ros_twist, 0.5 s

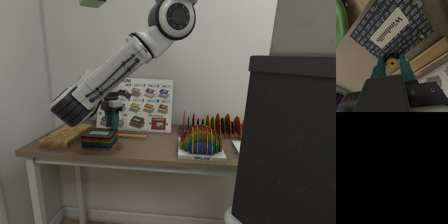R 694 76 65, 0 0 -100, 93 38 0, 35. Base. Camera -209 325 372, 83 -50 -25, -51 -86 4

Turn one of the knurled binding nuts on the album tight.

twist: {linear: {x: 0.000, y: 0.000, z: 0.000}, angular: {x: 0.00, y: 0.00, z: 0.00}}
gripper: {position: 0.016}
cmd_vel: {linear: {x: 0.000, y: 0.000}, angular: {z: 0.000}}
